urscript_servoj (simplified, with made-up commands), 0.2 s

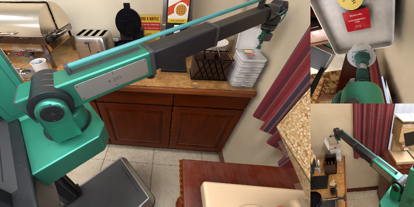R joints 12 98 270 277 0 -97 -59, 1046 -214 1120, 1 0 -100, 73 -68 0, 0. Torso joints 677. Camera 65 -479 1474, 47 56 -68, 77 -64 0
servoj([0.2125, 1.7032, 0.270, 0.277, 0.0014, -1.6975, -1.0363])
rq_move(255)
set_torso([0.677])

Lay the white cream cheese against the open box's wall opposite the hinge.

servoj([0.2127, 1.6848, 0.269, 0.276, 0.0054, -1.6867, -1.0273])
